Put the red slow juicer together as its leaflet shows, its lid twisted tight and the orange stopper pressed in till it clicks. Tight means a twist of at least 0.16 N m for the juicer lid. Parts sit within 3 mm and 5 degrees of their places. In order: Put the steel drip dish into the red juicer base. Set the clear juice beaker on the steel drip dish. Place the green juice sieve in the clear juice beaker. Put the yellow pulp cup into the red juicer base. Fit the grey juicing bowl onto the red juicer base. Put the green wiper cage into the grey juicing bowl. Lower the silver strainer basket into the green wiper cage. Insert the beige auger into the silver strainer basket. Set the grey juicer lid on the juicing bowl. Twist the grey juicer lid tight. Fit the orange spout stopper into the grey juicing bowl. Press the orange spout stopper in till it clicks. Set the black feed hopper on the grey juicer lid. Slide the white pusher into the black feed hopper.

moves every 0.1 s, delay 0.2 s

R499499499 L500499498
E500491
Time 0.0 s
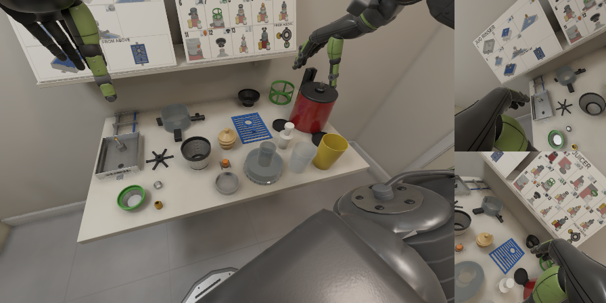C550 R558558368499600499447500585096t515488623i521606624m504606625r487607622l472604602e618528292 L453534321500600500554500416096t515512623i521394624m504394625r487393622l472396602e408502252 E468550

R500498498 E500470
R500498498 L499499499 E500450
E500443
E500458
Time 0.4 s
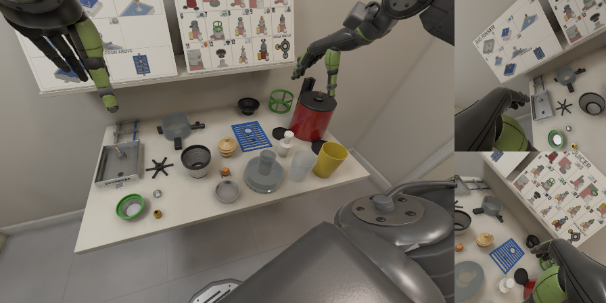C546 R558559367499600499447500585096t515488623i521606624m504606625r487607622l472604602e618529291 L453535320500600500554500416096t515512623i521394624m504394625r487393622l472396602e408503251 E468546

hold
hold
hold
hold
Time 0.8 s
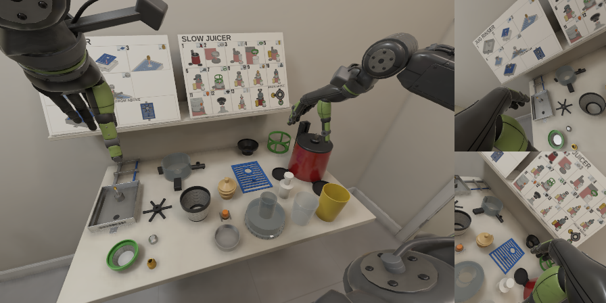C536 R558562365499600499447500585096t515488623i521606624m504606625r487607622l472604602e618533289 L453539318500600500554500416096t515512623i521394624m504394625r487393622l472396602e408506249 E468536

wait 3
Rt500497499i500504498m500501499
Rt500490495i500512494m500508496r500504498l500502499
Rt500482489i500518489m500513492r500512493l499507495
Rt501480486i500522484m500519487r500516490l499513490
Rt500485488m500513489r500516488l499515487
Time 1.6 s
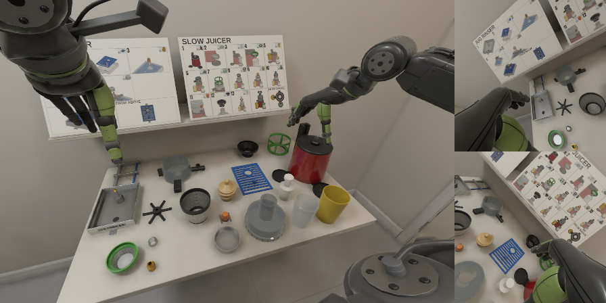C535 R558562365499600499447500585096t515482620i521610623m504611623r487609621l472605602e618533289 L453539318500600500554500416096t515512623i521394624m504394625r487393622l472396602e408507249 E468536

Rt498492493i500509490m500512490l498515486
Rt497497497m500506495r500508493
Rt499499498r500505495
R499499498t501503503i500494505m500495505r500496504l502495506
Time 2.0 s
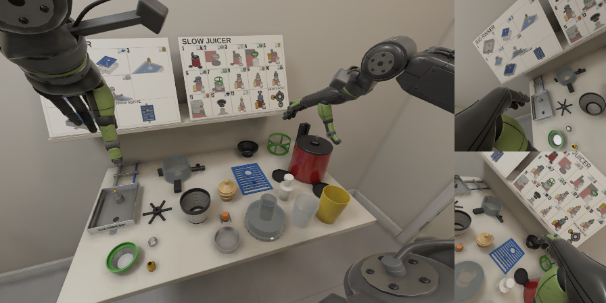C535 R558562365499600499447500585096t514464607i521629608m504628610r487626608l470622588e618533289 L453539318500600500554500416096t515512623i521394624m504394625r487393622l472396602e408507249 E468536

R494505497500501500500t502511509i500487510m500488510r500489509l502489511
R488513495500503500500t501512509i500488510m500488510l502488511
R482522493500505499500t501511508i500488509m500487509r500488509l500488509
R476528492500506499500t500507504i500488508m500487508r500488508l500495503
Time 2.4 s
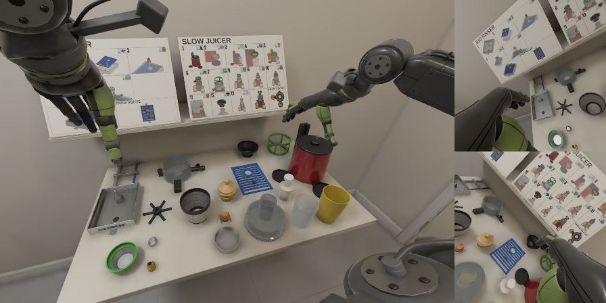C535 R556564365499600499448500585096t515470612i521622614m504622615r487622612l472615595e618533289 L453539318500600500554500416096t515512623i521394624m504394625r487393622l472396602e408507249 E468536

R472533490499507500500i500493504m500494503r500493505l500496503
R470536489499508500500t500504502i500493504m500494503r500494503
R470537489500508500500t500505503
R470537490500508500500t500506504i500498501m500500501
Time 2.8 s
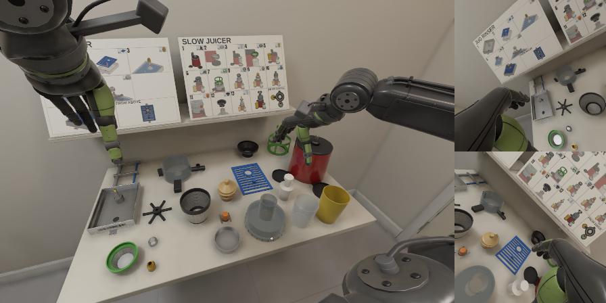C535 R546578361500600498457502590096t515479618i521610622m504610623r487610620l472607600e617533292 L453539318500600500554500416096t515512623i521394624m504394625r487393622l472396602e408507249 E468536

R470536490499508500500t500505501i500494502m500497500
R470537489499508500500t500500499i500499500m500499500
R471537489500508499500t500503501i500501500
R471536489500508499500e470571527
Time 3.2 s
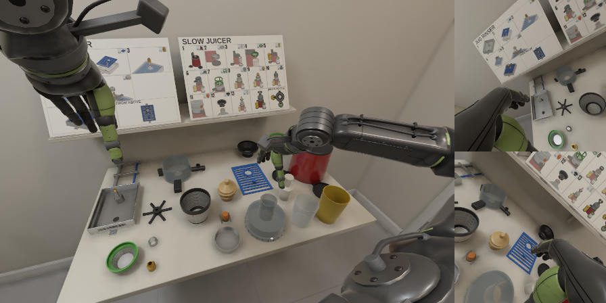C535 R534593357500600496466504594096t515484622i521606624m504608624r487608621l472606601e613545305 L453539318500600500554500416096t515512623i521394624m504394625r487393622l472396602e409507249 E468536

R470535487500508500500t500502502
R470535485500508500500
R472536483501507500500
R472536482501507500500
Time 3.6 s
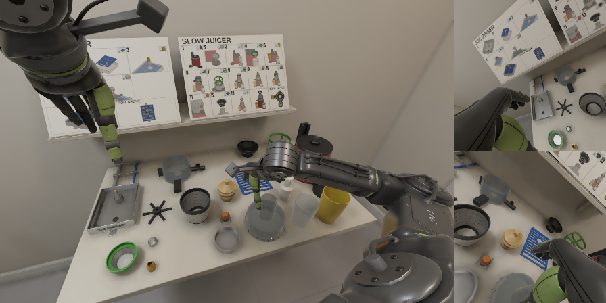C536 R521610352500600495478505598096t515487623i521607624m504607624r487608621l472606601e601575316 L453539318500600500554500416096t515512623i521394624m504394625r487393622l472396602e409506248 E468536

R474536480502507500500
R475535477502507500500
R478530478502507500500
R482524482502506500500
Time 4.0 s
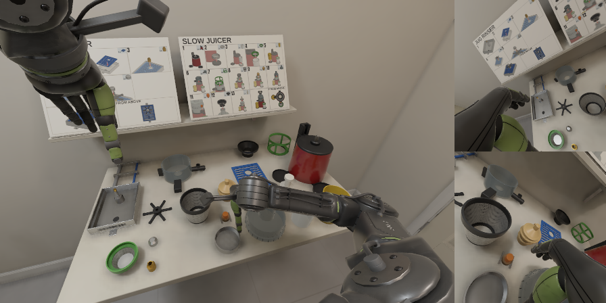C535 R509626344500600497489503599096t515487623i521607624m504607624r487608621l472606601e587594319 L453539318500600500554500416096t515512623i521394624m504394625r487393622l472396602e409506249 E468536

R488518487502504500500
R492512490501502500500
R496506494
hold
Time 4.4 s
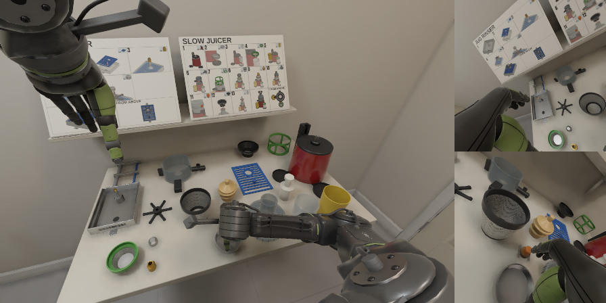C535 R501638336500600500499500600096t515487623i521607624m504607624r487608621l472606601e577605316 L453539318500600500554500416096t515512623i521394624m504394625r487393622l472396602e409506249 E468536

hold
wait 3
R499497499
hold
R500498498
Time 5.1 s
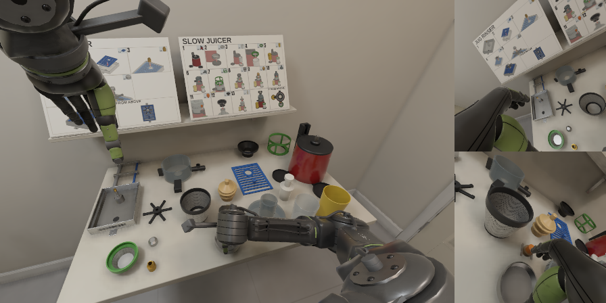C535 R501639335500600500499500600096t515487623i521607624m504607624r487608621l472606601e576607315 L453539318500600500554500416096t515512623i521394624m504394625r487393622l472396602e409506249 E468536

R500499498
hold
R500500499
R500505498
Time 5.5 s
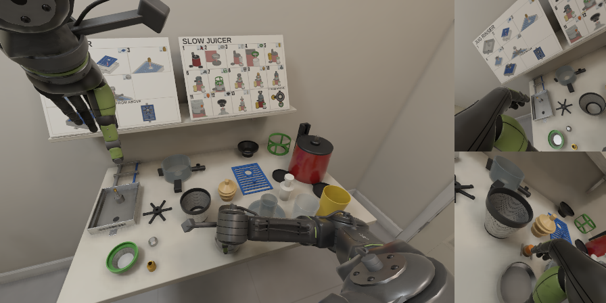C535 R501639335500600500499500600096t515487623i521607624m504607624r487608621l472606601e576607315 L453539318500600500554500416096t515512623i521394624m504394625r487393622l472396602e409506249 E468536

R501512498
R501515498500501500500
R501516498
R500513498
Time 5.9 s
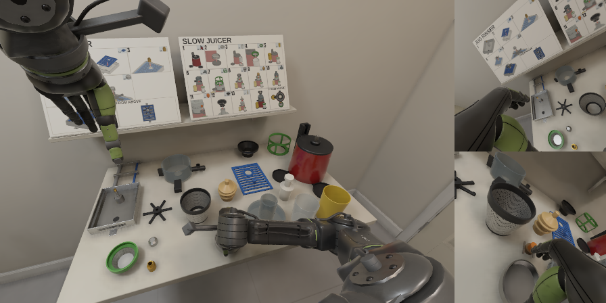C535 R501643335500600499499501600096t515487623i521607624m504607624r487608621l472606601e577607314 L453539318500600500554500416096t515512623i521394624m504394625r487393622l472396602e409506249 E468536

R500509499e501499500
R500505499
R500501499
hold
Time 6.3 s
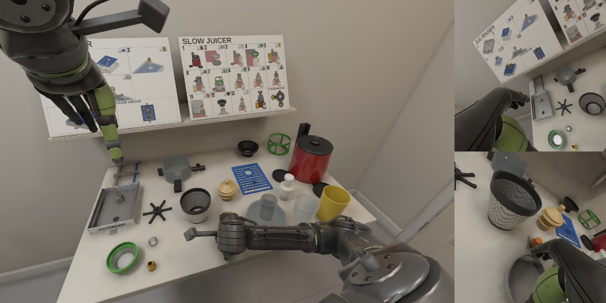C535 R501648335500600499500501600096t515487623i521607624m504607624r487608621l472606601e578608312 L453539318500600500554500416096t515512623i521394624m504394625r487393622l472396602e409506249 E468536

hold
Rt500511502i500489502m500490501r500489500l500491505
Rt500512502i500487502m500489501r500487500l500490505
Ri500491501m500487500r500488500
Rt500512500i500489500m500488500r500487500l501491504
Rt500501500i501500500m500501500r500496500l500497501
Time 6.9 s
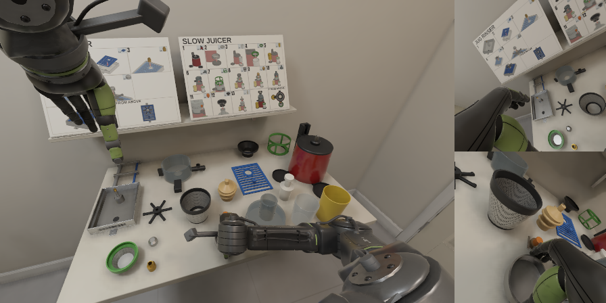C535 R501649335500600499500501600088t515495624i521598626m504599625r487599621l472599605e578608312 L453539318500600500554500416096t515512623i521394624m504394625r487393622l472396602e409506249 E468536

Rt500507501i500498500m500501500
Rt500514502i500497501m501500500l500501500
Rt500516502i499494501m500497500
Rt500513501i499492501m500495500
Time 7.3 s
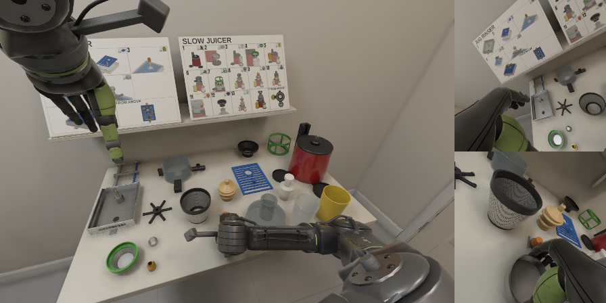C535 R501649335500600499500501600083t515497624i521595625m504596625r487591621l472592608e578608312 L453539318500600500554500416096t515512623i521394624m504394625r487393622l472396602e409506249 E468536

Rt500513501i499490501m500493500r500497500l500498501
R500498499
R500495499
R499491499
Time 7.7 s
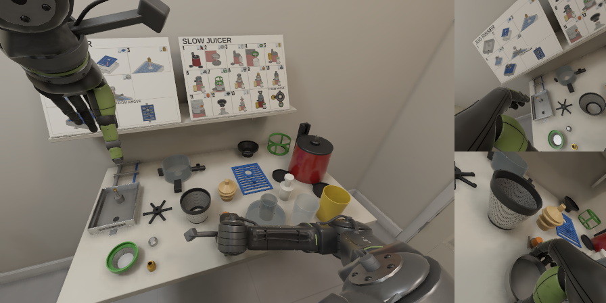C535 R501649334500600499500501600081t515500625i521595626m504596625r487591621l472592608e578608312 L453539318500600500554500416096t515512623i521394624m504394625r487393622l472396602e409506249 E468536

R499486499
R500483499
R500482499
R500485498
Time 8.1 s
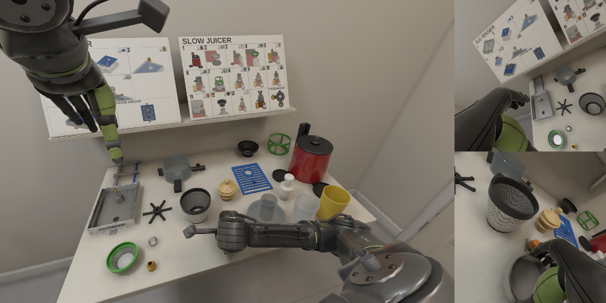C535 R501644335500600499500501600081t515499625i521595626m504596625r487591621l472591608e577608313 L453539318500600500554500416096t515512623i521394624m504394625r487393622l472396602e409506249 E468536

R500492498
hold
hold
R502490503500502499500
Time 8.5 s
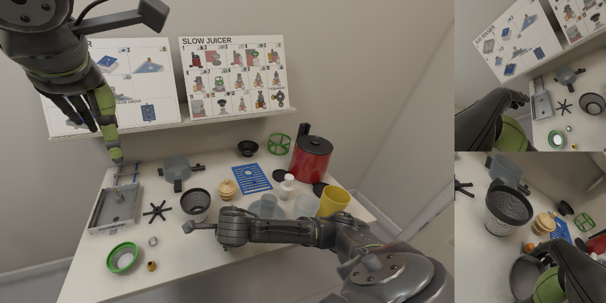C535 R501640334500600499500501600081t515499625i521595626m504596625r487591621l472591608e577607315 L453539318500600500554500416096t515512623i521394624m504394625r487393622l472396602e409506249 E468536

R505480507500505499500
R508472510501507500500
R509469511501508500500e499481517
R511466513501509500500t499514500r501497500e505455532
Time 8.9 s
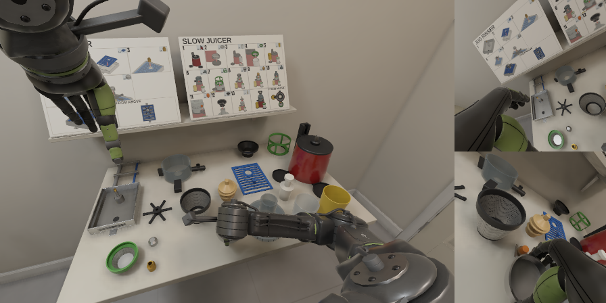C535 R503634337500600499505501600081t515499625i521595626m504596625r487591621l472591608e575606316 L453539318500600500554500416096t515512623i521394624m504394625r487393622l472396602e409506249 E468536

R514464515501510500500e510438536
R519463517500511500500e513440526
R525464519500513500500e517453512
R531467521500514500500i500492501m501495500r500499500e522460502
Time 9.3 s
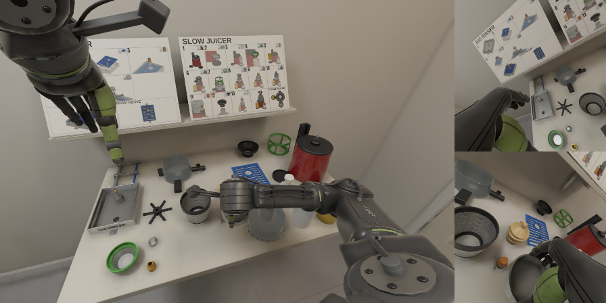C536 R508620344500600501519499598081t515499624i521594626m504595625r488590621l472591608e577589327 L453539318500600500554500416096t515512623i521394624m504394625r487393622l472396602e409506249 E468536

R536474523500514500500e526466495
R540481524500514500500
R543487523500514499500
R544491523500513499500
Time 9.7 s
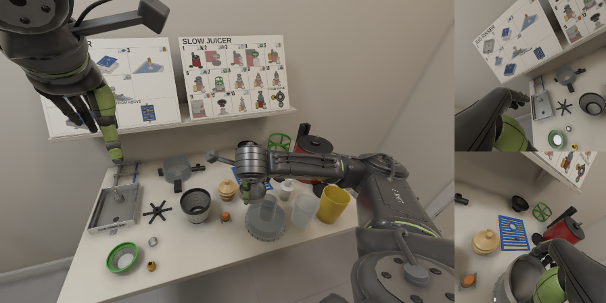C535 R523608354500600501539499592081t515499624i521594626m504595625r488591621l472591608e587570329 L453539318500600500554500416096t515512623i521394624m504394625r487393622l472396602e409506249 E468536

R544495523500513500500
R544498522500513500500
R545501521501513500500
R545502522501513500500
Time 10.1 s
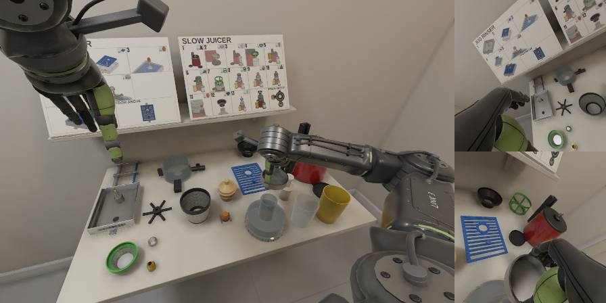C536 R542605366501600500557500582081t515499624i521594626m504595625r488591621l472591608e599564321 L453538318500600500554500416096t515512623i521394624m504394625r487393622l472396602e409506249 E468536

R545504522500513500500
R544507521500512500500
R544510520501512500500
R544514519501512500500
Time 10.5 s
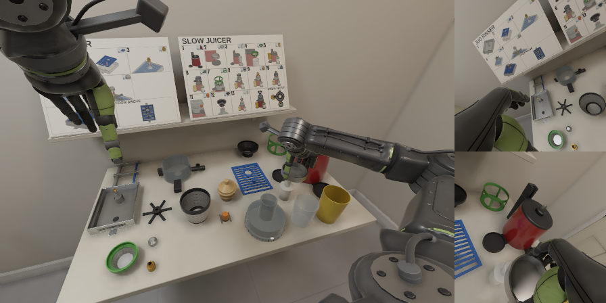C535 R562607376500600500572500569081t515499624i521594626m504595625r488591621l472591608e606559315 L453538318500600500554500416096t515512623i521394624m504394625r487393622l472396602e409506249 E468536

R542519516501510500500
R541523513501508500500
R539528509500507500500
R536533507500505500500t501515501i499492500m500495500
